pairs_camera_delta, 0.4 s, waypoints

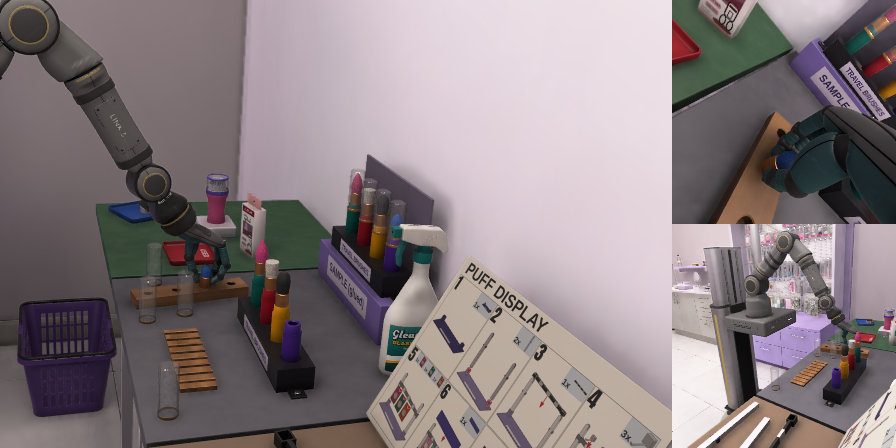R -240 97 1481, -9 94 32, 93 -4 37, 14, tips 13 26 104, 17 51 105, 3 53 105. Base. Camera 623, 9 -94 -32

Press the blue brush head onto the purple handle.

position x=+16 y=-52 z=-35 grip=-14 thumb thumb_x=+1 thumb_y=+8 thumb_z=-2 index index_x=+0 index_y=-6 index_z=-2 middle middle_x=+0 middle_y=-3 middle_z=-1 | base forward=+0 left=-1 turn_left=+0.0
